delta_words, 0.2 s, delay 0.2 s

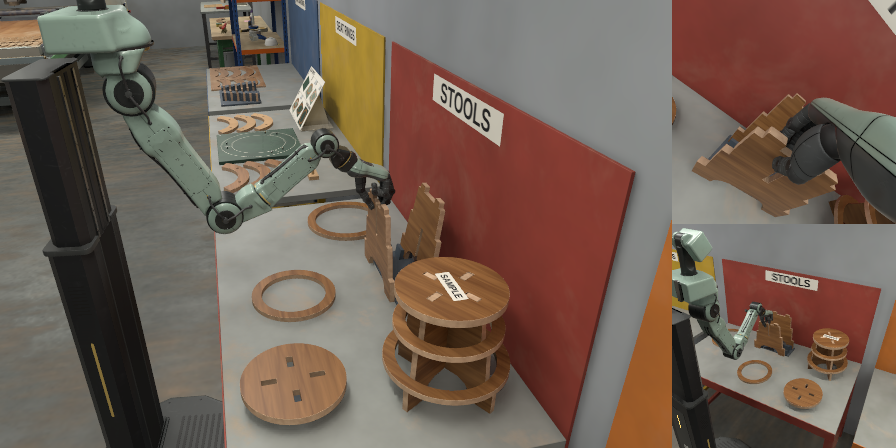R 107 725 1514, 16 99 -1, 96 -15 22, 9, tips 20 39 148, 31 68 150, 8 68 149, -14 51 68. Base. Camera 976, -1 46 89, 100 2 0

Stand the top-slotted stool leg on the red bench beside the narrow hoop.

R left 11 up 18 near 1 tipnear 3 close 9t503526490i497487495m499488494r500501499
